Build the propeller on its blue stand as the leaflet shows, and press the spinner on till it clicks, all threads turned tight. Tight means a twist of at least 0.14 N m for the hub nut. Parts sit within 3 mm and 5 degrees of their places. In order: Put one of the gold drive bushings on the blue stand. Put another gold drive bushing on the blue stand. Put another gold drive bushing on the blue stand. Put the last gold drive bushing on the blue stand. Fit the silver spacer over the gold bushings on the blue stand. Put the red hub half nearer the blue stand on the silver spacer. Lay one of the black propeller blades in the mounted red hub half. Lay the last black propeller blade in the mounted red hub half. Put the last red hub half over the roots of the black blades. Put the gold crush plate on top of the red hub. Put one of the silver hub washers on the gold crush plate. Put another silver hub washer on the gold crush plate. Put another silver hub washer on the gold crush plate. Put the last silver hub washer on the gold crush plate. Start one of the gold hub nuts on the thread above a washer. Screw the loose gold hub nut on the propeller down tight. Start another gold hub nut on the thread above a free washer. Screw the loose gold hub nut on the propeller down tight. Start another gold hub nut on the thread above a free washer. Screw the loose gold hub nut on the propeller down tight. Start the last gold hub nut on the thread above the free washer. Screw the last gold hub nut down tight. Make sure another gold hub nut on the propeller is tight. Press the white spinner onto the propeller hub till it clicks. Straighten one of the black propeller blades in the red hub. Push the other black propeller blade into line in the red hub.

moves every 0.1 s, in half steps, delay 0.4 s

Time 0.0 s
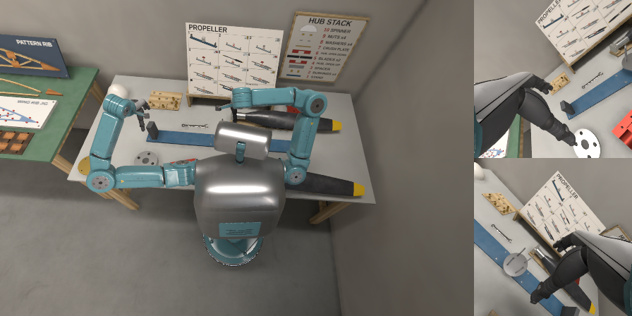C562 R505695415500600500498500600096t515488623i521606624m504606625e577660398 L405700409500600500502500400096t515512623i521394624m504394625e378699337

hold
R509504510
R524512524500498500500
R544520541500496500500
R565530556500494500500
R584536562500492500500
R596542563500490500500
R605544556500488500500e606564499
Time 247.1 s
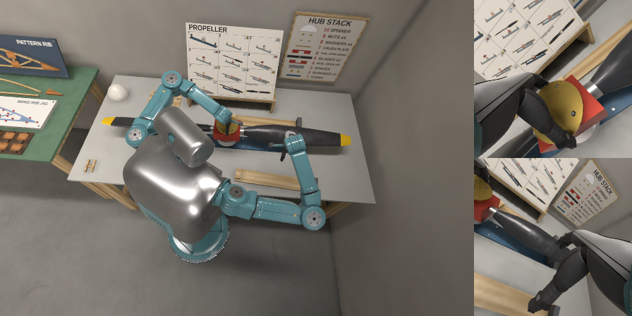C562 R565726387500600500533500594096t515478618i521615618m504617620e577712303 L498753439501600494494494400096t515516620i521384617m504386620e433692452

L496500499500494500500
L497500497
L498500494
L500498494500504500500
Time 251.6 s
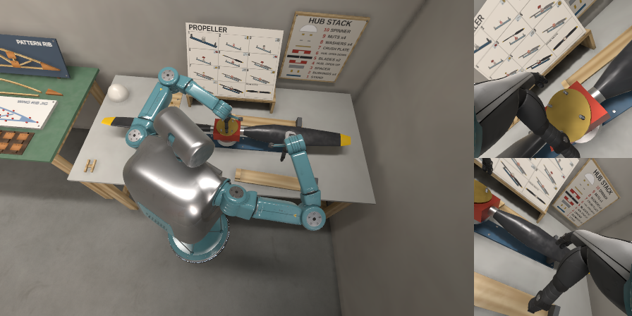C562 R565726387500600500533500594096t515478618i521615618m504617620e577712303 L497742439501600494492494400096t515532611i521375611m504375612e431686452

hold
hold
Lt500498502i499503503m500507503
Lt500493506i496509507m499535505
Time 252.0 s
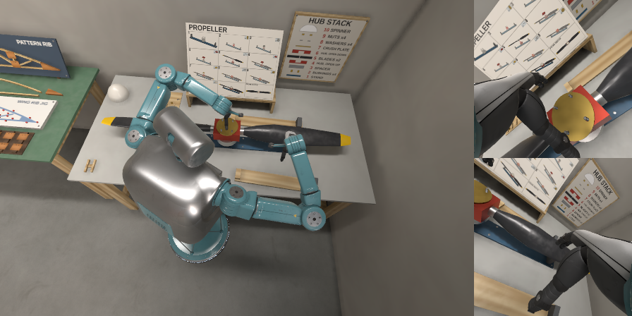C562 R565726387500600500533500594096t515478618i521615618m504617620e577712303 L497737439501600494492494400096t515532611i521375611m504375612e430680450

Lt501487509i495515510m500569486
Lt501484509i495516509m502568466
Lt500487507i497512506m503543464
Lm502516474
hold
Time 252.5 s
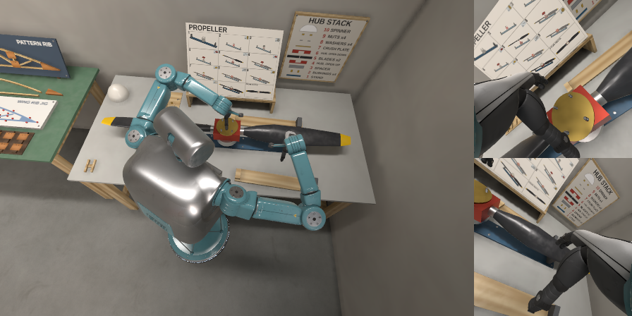C562 R565726387500600500533500594096t515478618i521615618m504617620e577712303 L497737439501600494492494400096t515530613i520378614m504386616e430680450

Lm500502494
hold
Lm500500499
hold
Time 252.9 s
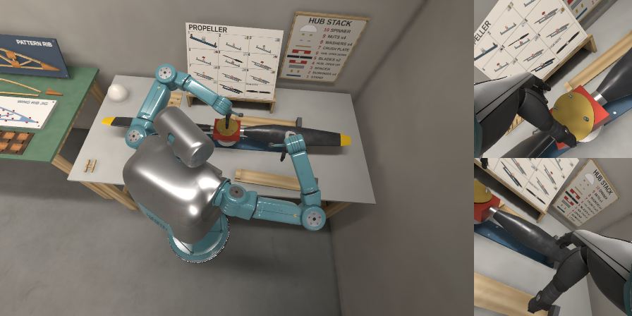C562 R565726387500600500533500594096t515478618i521615618m504617620e577712303 L497737439501600494492494400074t515513623i515394623m506455581e430681450

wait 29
L483504513t500495501i500505501
L463510530t500488502i500512502
L441518547500498500500t500485501i500516498
L424524559501496502500t500487497i500514494
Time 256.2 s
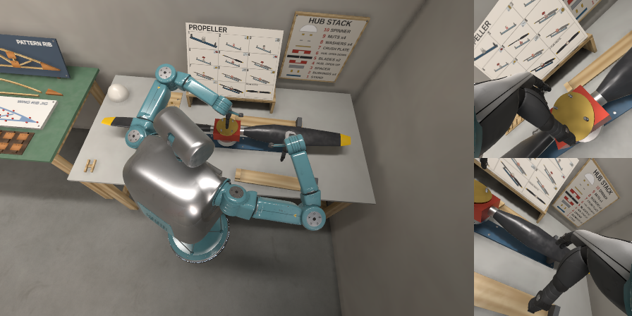C562 R565726387500600500533500594096t515478618i521615618m504617620e577712303 L497737439501600494492494400072t515512623i515395624m506457575e430681450

L410528569t500489491i500512487e397522525
L404530575500496500500t500489484i501511485e386524518
L402530578502494499500t500491485i501510489e383524508
L400530576502494501500t500489490i501510495e386528495
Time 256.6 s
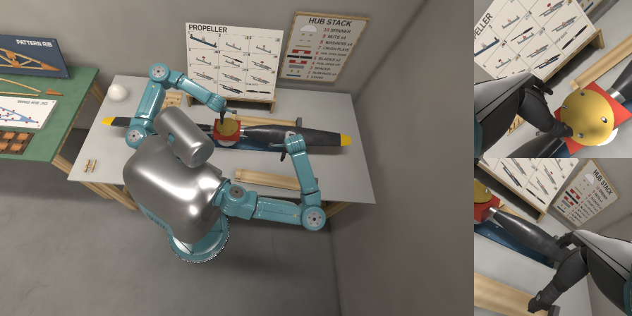C562 R565726387500600500533500594096t515478618i521615618m504617620e577712303 L488740447501600494493494400051t516499625i515410624m506457575e422682454

L402530576502494501500t501488496i501509499e386532489
L402532578501494502500t501490499i501505500e396534481
L402532578501494502500t500497500i500503500e402532473
L402530578502492499500t500501500e409532467
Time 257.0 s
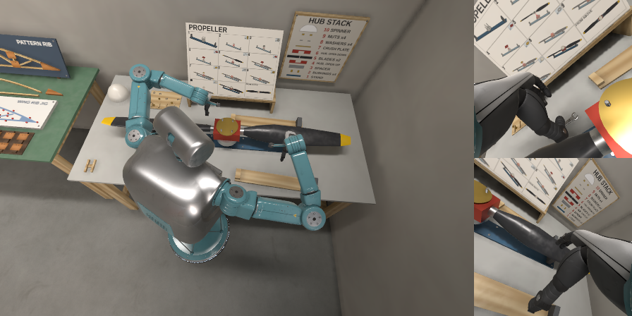C562 R565726387500600500533500594096t515478618i521615618m504617620e577712303 L467746463501600495497495400030t516485609i516425608m506457575e398688458

L402530576504492499500t500501500i500501500e420530464
L402532576502492501500t500499500
L402532576502494501500t500498499i500504499m500500499
L402534576502494501500t500498500i500501500
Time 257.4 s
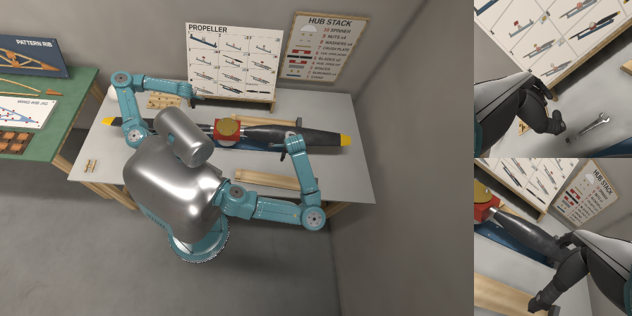C562 R565726387500600500533500594096t515478618i521615618m504617620e577712303 L446753479501600496501496400017t517476607i517431608m506457575e375695454

L402534576502492501500t501498499i501502499
L404534577502492501500t501499500i500499500m500500501
L404534577504494499500
L404536575504494499500
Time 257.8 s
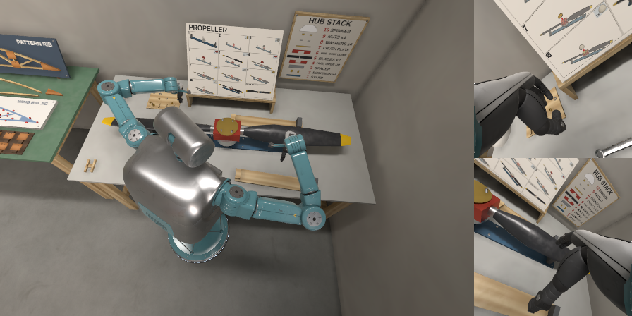C562 R565726387500600500533500594096t515478618i521615618m504617620e577712303 L424760496501600497506497400015t517475606i517433608m506457574e359701445

L404538575502494501500
L406540575502494501500e507498508
L407542574502494499500
L409542573502494499500
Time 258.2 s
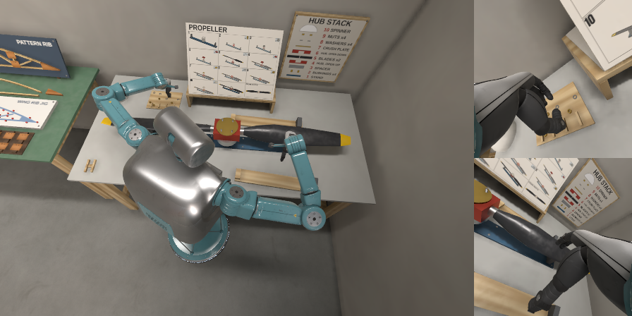C562 R565726387500600500533500594096t515478618i521615618m504617620e577712303 L406766510501600498511498401014t517474606i518433607m506457574e352705440

L416550567
L428550559502498501500
L452544542504498501500
L475536526
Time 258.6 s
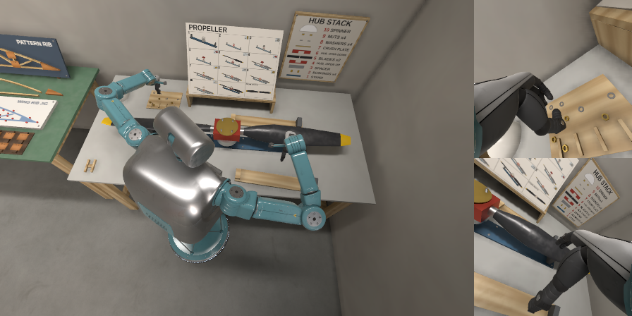C562 R565726387500600500533500594096t515478618i521615618m504617620e577712303 L385775526501600499515499401014t518474606i517433607m506457575e353706441

L491522513502498499500
hold
hold
hold
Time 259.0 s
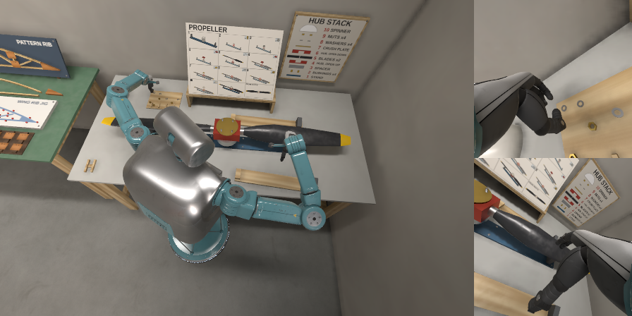C562 R565726387500600500533500594096t515478618i521615618m504617620e577712303 L368786539500600500517500402014t518474606i517433607m506457575e362710448

L501518504
L502536506
L502542506
L501540502
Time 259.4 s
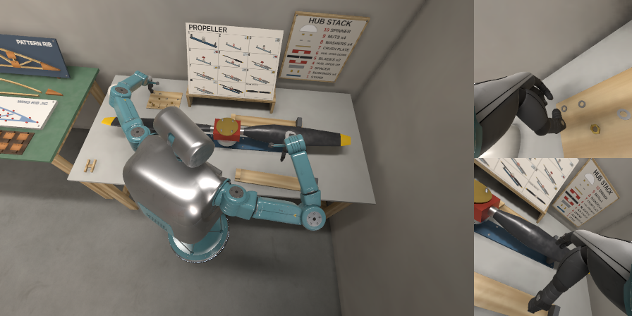C562 R565726387500600500533500594096t515478618i521615618m504617620e577712303 L367788540500600500518500402014t518474606i517433607m506457575e364712449

L500532500
L500522500
hold
L500506500499500502500
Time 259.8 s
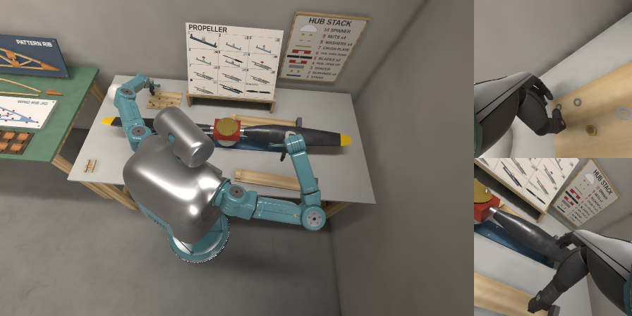C562 R565726387500600500533500594096t515478618i521615618m504617620e577712303 L368795541500600500518500402014t518474606i517433607m506457575e368716451

hold
Li499499501
Lt500498500i500502501
Lt500495500i500504501
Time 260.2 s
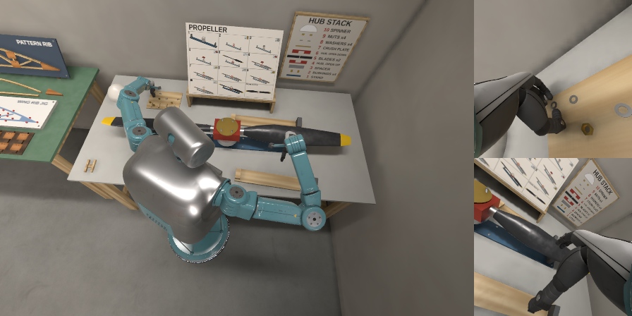C562 R565726387500600500533500594096t515478618i521615618m504617620e577712303 L368798541500600501518501402014t518474606i518433607m506457575e371720451

hold
Li500504501
Li500504501
Lt500498501i500504501
Li500504501
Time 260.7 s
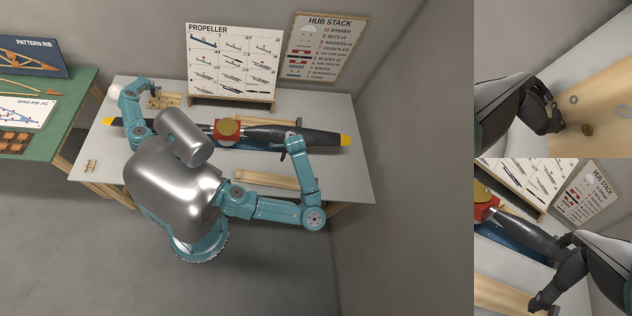C562 R565726387500600500533500594096t515478618i521615618m504617620e577712303 L368798541500600500518500402011t518472606i518435607m506457575e371720451

Lt500497500i500504500
Lt500497500i500505500
Lt500497500
Lt500500499i500501499m500500499
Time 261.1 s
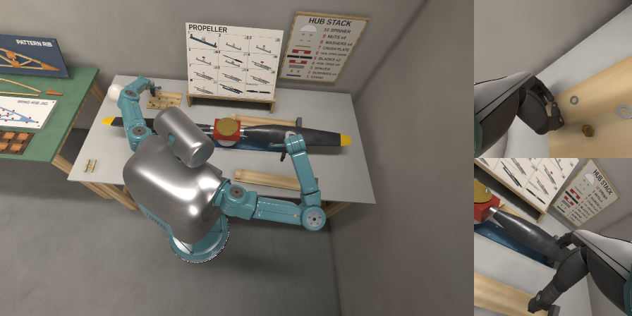C562 R565726387500600500533500594096t515478618i521615618m504617620e577712303 L368798541500600501518501402006t517468606i518439607m506457575e371720451

Lt501498498i501503498m500500498
Lt501496497i501505497m500500497
Lm500500497
Lt501495498m500500497
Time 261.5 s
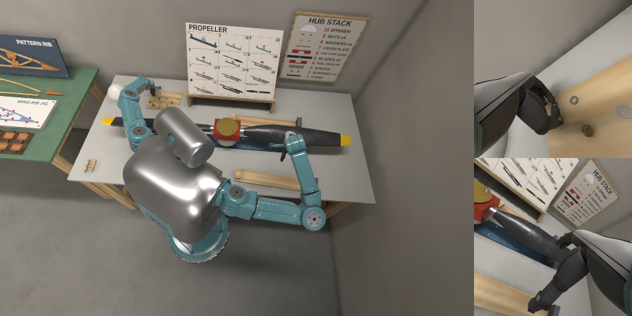C562 R565726387500600500533500594096t515478618i521615618m504617620e577712303 L368798541500600501518501402003t517467607i518441608m506457575e371720451

Lm500500497
Lt500495498m500500497
hold
Lm500500497
hold
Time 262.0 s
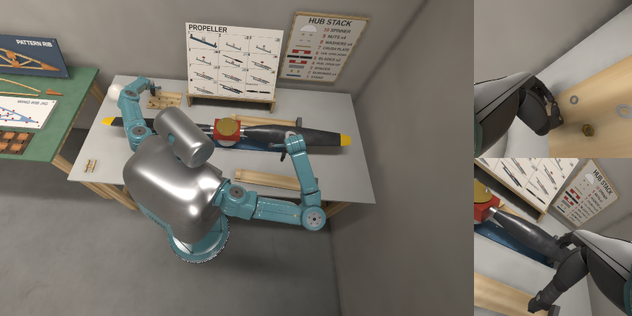C562 R565726387500600500533500594096t515478618i521615618m504617620e577712303 L368798541500600501518501402003t518467606i518441607m506457571e371720451

L501500498m500500497
L501490498
L499474498m500499498
L499460498
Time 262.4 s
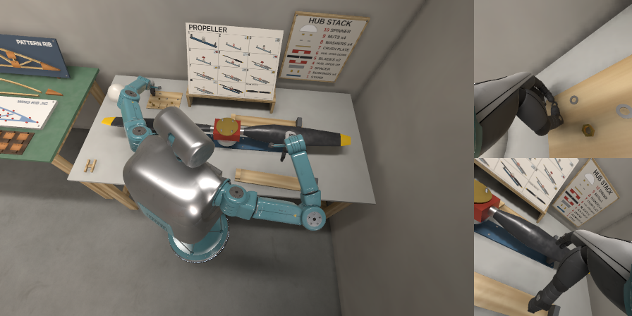C562 R565726387500600500533500594096t515478618i521615618m504617620e577712303 L368798541500600500518501402003t518467606i518441607m506457567e371720451

L512454492499502498500
L528456481499506498500m500499499e464460484
L548456467500510500500e458456477
L567454453500514500500
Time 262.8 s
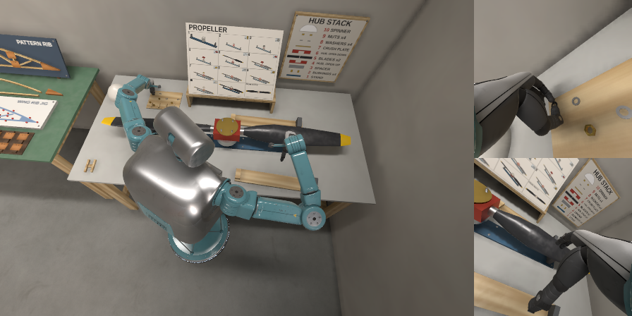C562 R565726387500600500533500594096t515478618i521615618m504617620e577712303 L368795541499600500518500402003t517467606i518441607m506456564e369717451

L579456445500516500500
L585458443498518501500
L587462442498520501500
L587464442498524499500
